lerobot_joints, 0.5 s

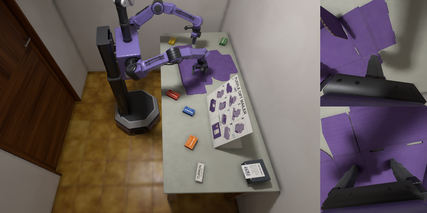R joints 119 6 31 70 -16 -69 -37, 598 -121 15, 0 0 -100, -100 4 0, 94. L joints 130 -1 14 65 12 -78 -1, 615 161 101, 0 -1 -100, 60 80 -1, 0. Torso joints 618. Base. Camera 113 -1143 1193, 7 53 -85, 99 -16 -1
{"right_j1.pos": 119.2, "right_j2.pos": 6.0, "right_j3.pos": 30.8, "right_j4.pos": 70.1, "right_j5.pos": -15.7, "right_j6.pos": -69.3, "right_j7.pos": -37.4, "right_grip.pos": 99, "left_j1.pos": 130.1, "left_j2.pos": -1.1, "left_j3.pos": 13.6, "left_j4.pos": 65.4, "left_j5.pos": 11.9, "left_j6.pos": -78.1, "left_j7.pos": -0.7, "left_grip.pos": 0, "t1.pos": 618.4, "forward.pos": 0.0, "left.pos": 0.0, "turn_left.pos": 0.0}

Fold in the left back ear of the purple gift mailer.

{"right_j1.pos": 117.7, "right_j2.pos": 5.8, "right_j3.pos": 30.5, "right_j4.pos": 70.1, "right_j5.pos": -16.8, "right_j6.pos": -67.5, "right_j7.pos": -38.1, "right_grip.pos": 100, "left_j1.pos": 115.0, "left_j2.pos": -2.2, "left_j3.pos": 7.9, "left_j4.pos": 45.3, "left_j5.pos": 17.4, "left_j6.pos": -83.3, "left_j7.pos": 17.6, "left_grip.pos": 0, "t1.pos": 617.4, "forward.pos": 0.0, "left.pos": 0.0, "turn_left.pos": 0.0}
